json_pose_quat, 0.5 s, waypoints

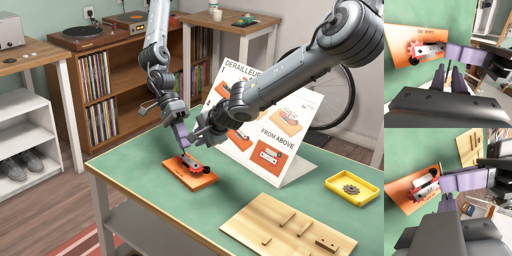R 360 -6 956, 1 71 -71, 0 71 71, 3. L 313 -4 962, 0 -71 -71, 0 -71 71, 20. Base. Camera 830 819 1539, -45 -75 -49, -86 51 0
{"right": {"position": [0.360, -0.006, 0.956], "rotation": [0.002, 0.001, 0.924, 0.382], "gripper": 0.003}, "left": {"position": [0.313, -0.004, 0.962], "rotation": [0.383, 0.924, 0.001, -0.001], "gripper": 0.020}, "base": [0.000, 0.000, 0.000]}

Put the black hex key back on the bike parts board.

{"right": {"position": [0.360, -0.007, 0.956], "rotation": [0.004, 0.002, 0.924, 0.383], "gripper": 0.000}, "left": {"position": [0.313, -0.005, 0.962], "rotation": [0.389, 0.921, 0.000, 0.001], "gripper": 0.000}}
